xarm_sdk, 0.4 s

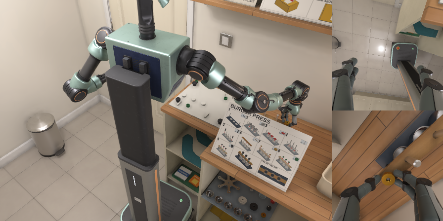R 475 -605 113, 0 0 -100, 75 66 0, 28, tips 0 -24 145, 12 21 146, -12 22 147. L 215 282 127, 0 0 -100, 0 -100 0, 126, tips 0 75 145, 12 -74 147, -12 -74 147. Base. Camera -807 -619 1203, 63 40 -66, 51 -86 -3
right.set_servo_cartesian([475.5, -605.1, 113.0, 179.9, 0.2, 131.2])
right.set_gripper_position(187)
right.move_thumb(0.0, -23.6, 145.4)
right.move_index(11.5, 20.8, 146.3)
right.move_middle(-11.5, 21.6, 146.9)
left.set_servo_cartesian([214.7, 281.8, 126.8, -180.0, -0.1, -0.1])
left.set_gripper_position(850)
left.move_thumb(0.0, 75.1, 145.4)
left.move_index(11.5, -74.1, 146.5)
left.move_middle(-11.5, -74.1, 146.5)
base.move(0.0, 0.0, 0.0)

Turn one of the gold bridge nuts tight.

right.set_servo_cartesian([476.5, -605.9, 113.2, 180.3, 0.1, 183.1])
right.set_gripper_position(198)
right.move_thumb(0.0, -23.3, 144.6)
right.move_index(11.5, 22.3, 146.4)
right.move_middle(-11.5, 22.9, 146.9)
left.set_servo_cartesian([214.7, 281.7, 126.9, -180.0, -0.1, 0.0])
